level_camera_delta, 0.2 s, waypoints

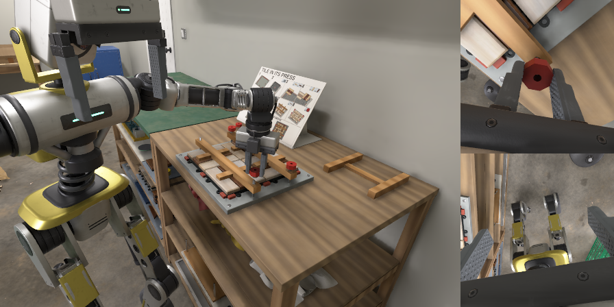R -140 106 358, 0 100 0, -57 0 -82, 110. L 79 404 669, 0 100 0, 92 0 -38, 31. Base. Camera 1364, 1 46 89, 100 -2 0

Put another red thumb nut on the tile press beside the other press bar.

R500500500 L498511500500490500491 B500500500
